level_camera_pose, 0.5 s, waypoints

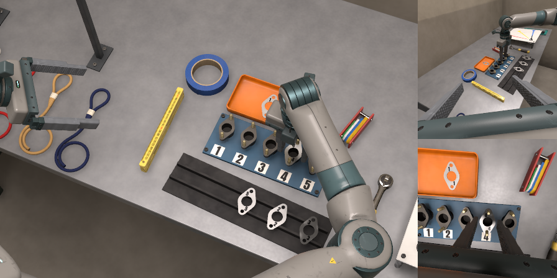R 120 1464 718, 1 100 2, 88 0 -48, 49. L -327 1225 740, 81 54 22, 27 -2 -96, 128. Camera 1507, -5 89 46, 100 5 0
R530866429501600502588500452049 L418806435581554522527498404128

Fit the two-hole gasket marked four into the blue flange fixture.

R530843429501600502588500452117
